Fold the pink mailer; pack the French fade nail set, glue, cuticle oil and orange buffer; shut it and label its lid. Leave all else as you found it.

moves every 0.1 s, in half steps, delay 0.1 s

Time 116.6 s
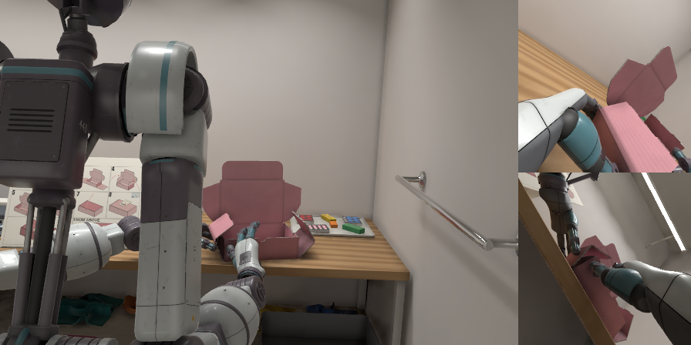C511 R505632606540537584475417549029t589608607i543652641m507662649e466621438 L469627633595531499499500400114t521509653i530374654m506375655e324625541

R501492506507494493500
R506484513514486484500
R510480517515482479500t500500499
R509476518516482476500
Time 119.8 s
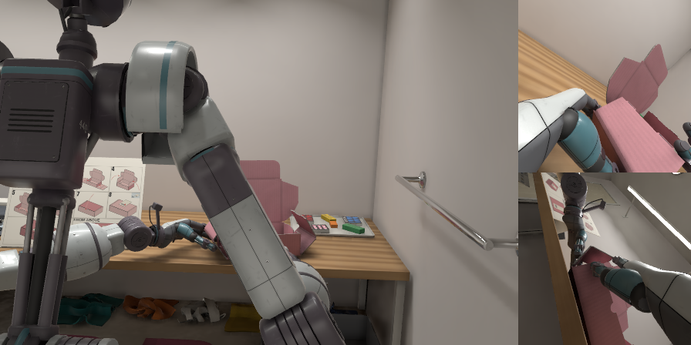C511 R507623614515533593437430534060t588608607i547683611m507694621e520607443 L469627633595531499499500400114t521510653i530375655m506375655e324626541

Li501503500
hold
hold
R500498507505492497500 L503498498500494500500
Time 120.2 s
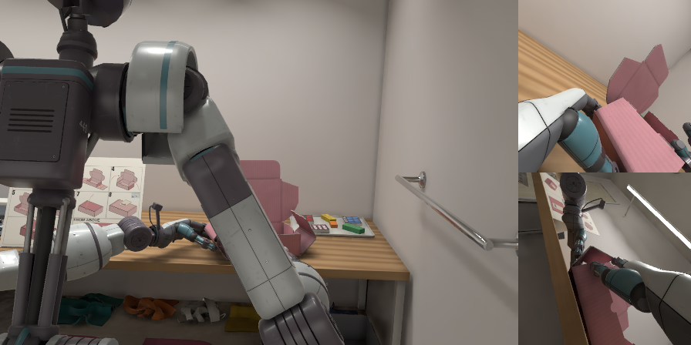C511 R507623614515533593438430534059t589608607i547680615m507694621e520607443 L469627633595531499499500400114t521510653i530375654m506375655e324626541

R497496514510484494500 L506498499500488500500t501498501
R497494518508478490500 L508498498500486500500
R495492519503476489500 L509498499500488500500i499502501
R494490518495478484500i502500500 L504498500500492500500t503497501
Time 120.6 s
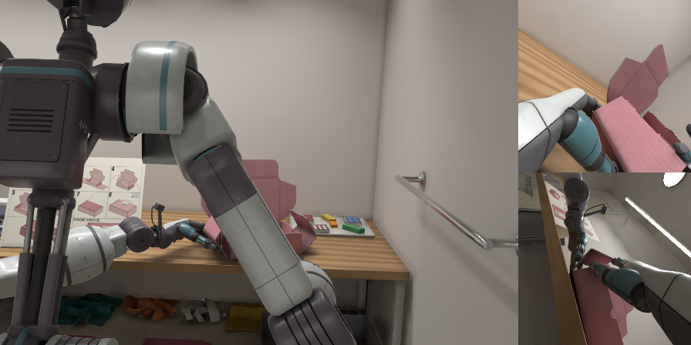C511 R506622616506528596432431525059t589608607i546680615m507694620e526606448 L470627633595531505505500400114t520510653i531376654m506375655e330629534

R495492515486484481500 Lt504497501i499502501
R499492505477496481500 Lt505497501
R500496496472508482500i503499501
R499502491470514485500i504498502 Lt505497501
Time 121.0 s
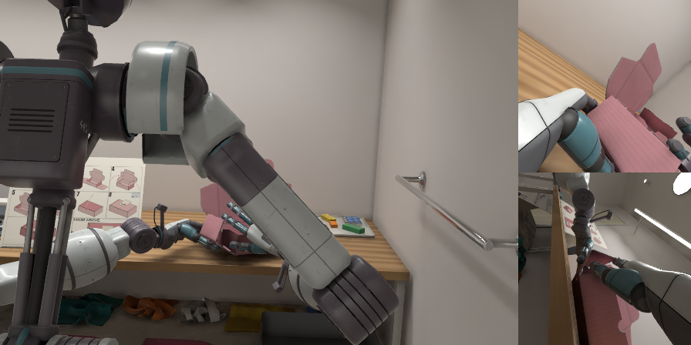C511 R505621619499536593423441522060t589608607i544682613m507694620e545593455 L471627633595531508508500400115t519510653i529374654m506375655e333631531

R501504490469516488500i506497503 Lt506498501
R502508492470516493500 Li501503501
R503510489469518495500i504498502
R503510489469518500500i499500500 Li501501500
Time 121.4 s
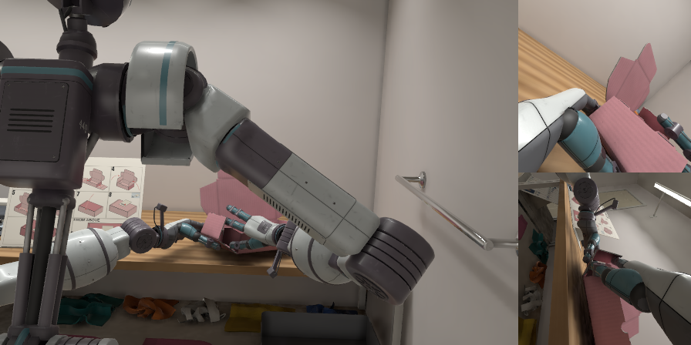C511 R506622617511555583423453542059t589608607i548680615m507694620e558577458 L471626633595531508508501400112t524508654i529376655m506375655e333631531

R502510487469518503500 Lt501500500
R502512487472518508500 L502502499500498500500t499500500
R502514487474520511500 L503502498500496500500
R502514487477518512500i499501500 L504502495500496500500t499500500i499500500
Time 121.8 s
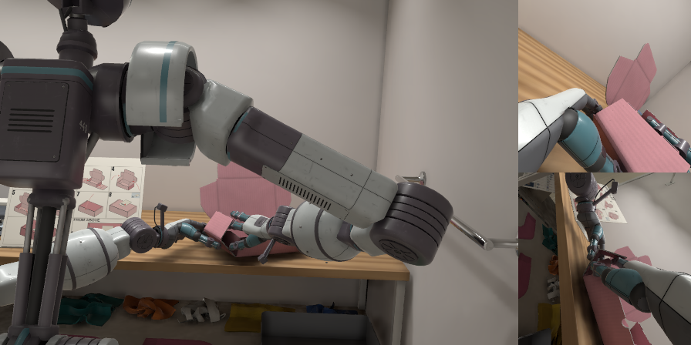C511 R507625614520572567430462561059t589608607i548680615m507694620e568563466 L471626633595531508509500400112t524508654i530376655m506375655e334631530

R501510490482514509500t499500500 L503500493500496500500t499501500
R500506496489508505500
Lt499501500
R500500500
